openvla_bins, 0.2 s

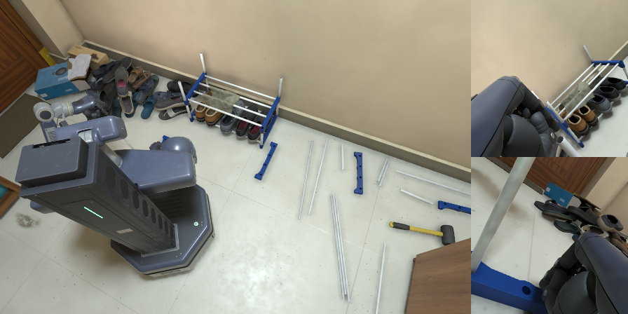R -535 -24 1800, -37 29 88, -76 -64 -11, 0, tips 22 44 81, 17 47 124, 6 44 75, -10 40 67, -22 39 60. L -609 -206 1280, 45 25 86, -68 72 15, 0, tips 21 -44 80, 17 -47 124, 6 -44 75, -10 -40 67, -22 -38 60. Base. Camera 1586, -5 -48 -88

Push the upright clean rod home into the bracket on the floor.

128 128 128 128 128 128 0 128 128 128 128 128 128 128 128 128 128 128 128 128 128 128 128 128 128 128 128 128 0 128 128 128 128 128 128 128 128 128 128 128 128 128 128 128 128 128 128
